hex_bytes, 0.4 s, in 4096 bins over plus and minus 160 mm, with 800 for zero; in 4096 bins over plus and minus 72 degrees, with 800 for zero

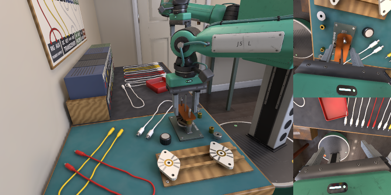R 153 140 872, 0 100 0, -43 0 90, 110. L 103 288 462, 1 100 -1, -99 1 -15, 50. Base. Camera 359, -3 46 89, 100 7 0

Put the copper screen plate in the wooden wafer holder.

8008008008008008000008047FF7E7804801801C14800800800
